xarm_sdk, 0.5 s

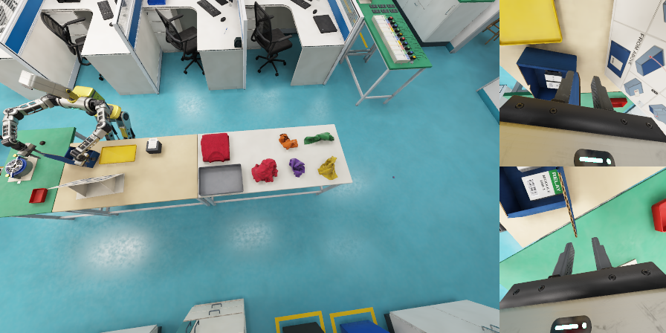R 573 -201 190, 11 14 -98, 99 -1 11, 32. L 580 207 173, 9 -38 -92, 99 -2 10, 32. Base. Camera 942 1683 1682, -34 -1 -94, -13 99 4
right.set_servo_cartesian([572.7, -201.4, 189.5, 173.8, -7.9, 90.1])
right.set_gripper_position(249)
left.set_servo_cartesian([580.1, 207.5, 172.5, 173.5, 22.3, 86.4])
left.set_gripper_position(249)
base.move(0.0, 0.0, 0.0)

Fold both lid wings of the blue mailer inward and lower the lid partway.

right.set_servo_cartesian([570.8, -180.3, 189.4, 173.6, -8.0, 90.1])
left.set_servo_cartesian([577.8, 185.5, 171.8, 173.1, 21.8, 86.4])
